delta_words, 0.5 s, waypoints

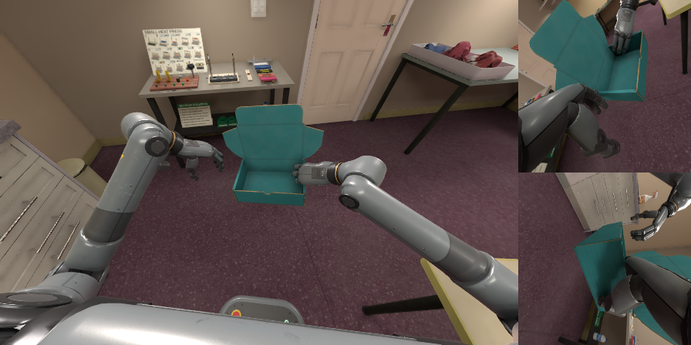R 161 476 392, 5 77 64, -100 -1 8, 4, tips 15 39 122, 25 58 124, 6 60 124, -14 60 121. L -170 427 379, 0 100 1, -83 1 -56, 64, tips 17 -7 123, 27 -87 125, 6 -87 125, -16 -87 121. Base. Head 6 49. Camera 1309, 0 75 66, 100 0 0

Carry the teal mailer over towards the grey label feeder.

R up 1 tipaway 0 close 3t503523490i499486494m500494497r500495498 L right 0 close 1t500499500i500500500m500500500r500500500 B563499474 E499500
